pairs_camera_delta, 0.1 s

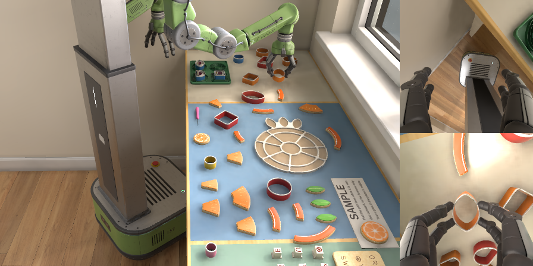R 339 -260 1659, -2 80 60, -99 -10 10, 44, tips 18 -30 146, 18 29 146, -18 29 146, -18 -29 146. L -186 -389 1791, -2 80 59, 70 43 -57, 126, tips 18 74 147, 18 -74 147, -18 -74 147, -18 74 147. Base. Camera 825, 2 -80 -60

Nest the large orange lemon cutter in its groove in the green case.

R: position x=-21 y=-14 z=-1 rotation rx=+0.0 ry=-0.8 rz=-0.6 grip=-3 thumb thumb_x=+0 thumb_y=+1 thumb_z=-1 index index_x=+0 index_y=-3 index_z=-1 middle middle_x=+0 middle_y=-3 middle_z=-1 ring ring_x=+0 ring_y=+4 ring_z=-1 | L: rotation rx=+0.0 ry=+0.0 rz=-0.1 | base forward=+0 left=+0 turn_left=+0.0
